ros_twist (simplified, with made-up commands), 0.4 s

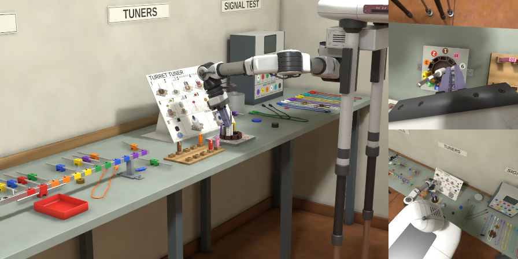R 538 341 80, -36 -12 -93, -31 95 0, 8. Base. Camera -793 2336 659, 58 -78 -24, -80 -60 -1

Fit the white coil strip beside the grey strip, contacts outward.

twist: {linear: {x: 0.000, y: 0.000, z: -0.021}, angular: {x: 0.00, y: 0.00, z: 0.00}}
gripper: {position: 0.005}
cmd_vel: {linear: {x: 0.000, y: 0.000}, angular: {z: 0.000}}
